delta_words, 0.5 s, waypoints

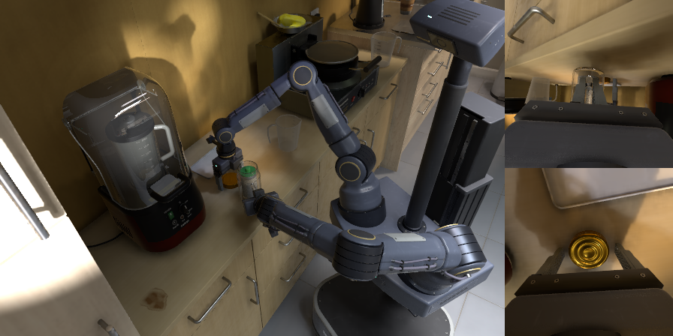R -154 943 1022, 0 100 0, 65 0 76, 98. L -62 915 886, -24 58 78, -96 0 -30, 12. Base. Camera 957, -5 66 75, 100 8 0

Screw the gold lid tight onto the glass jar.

R left 1 cw 1 close 33 L right 0 ccw 1 close 12 B500500500
